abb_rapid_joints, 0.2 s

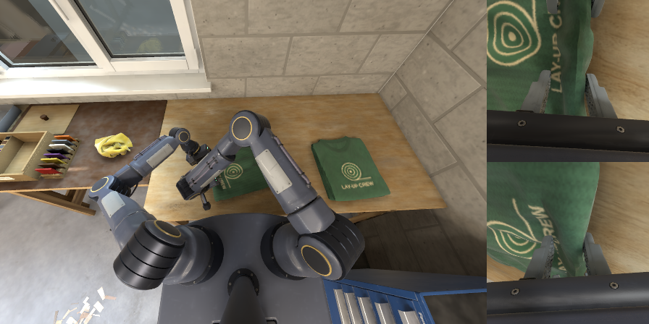R joints -32 89 29 90 -94 74 100, 366 119 800, 43 -28 -86, -24 88 -41, 33. L joints 54 97 75 89 -83 82 -132, 451 143 801, -23 -46 -86, -24 88 -40, 40. Torso joints 589. Base. Head -2 61. Camera 39 -1 1585, 48 -2 -88, -4 -100 0
T_ROB_R: MoveAbsJ [-31.9,89.4,29.1,90.2,-93.9,73.8,99.9], vmax, fine, tool0;
T_ROB_R: g_MoveTo 33.2;
T_ROB_L: MoveAbsJ [53.9,97.5,75.5,88.9,-83.3,81.6,-132.4], vmax, fine, tool0;
T_ROB_L: g_MoveTo 40.0;
Set_torso [588.8];
Set_base [0.0,0.0,0.0];
Set_head [-2.4,60.9];

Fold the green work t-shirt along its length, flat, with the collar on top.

T_ROB_R: MoveAbsJ [-32.4,88.8,29.6,90.6,-93.2,74.3,100.0], vmax, fine, tool0;
T_ROB_L: MoveAbsJ [53.8,96.6,76.0,88.9,-82.5,82.2,-132.5], vmax, fine, tool0;
Set_base [0.0,0.1,0.0];
Set_head [-2.5,60.9];
